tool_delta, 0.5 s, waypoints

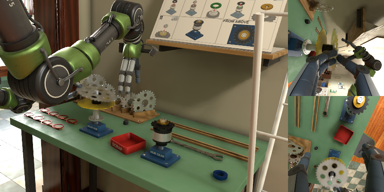R -30 235 936, 0 100 0, -27 0 -96, 126, tips 0 -75 146, 12 74 147, -12 74 147. L -226 280 1014, 100 2 -9, 2 -100 1, 0, tips 0 8 144, 12 -5 145, -12 -5 145. Base. Camera 435, 1 28 96, 100 -5 0

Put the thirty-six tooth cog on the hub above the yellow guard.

R500500500500500500500i500500500m500500500 L500494498496500500500t500481490i500515492m500514493 B500500500
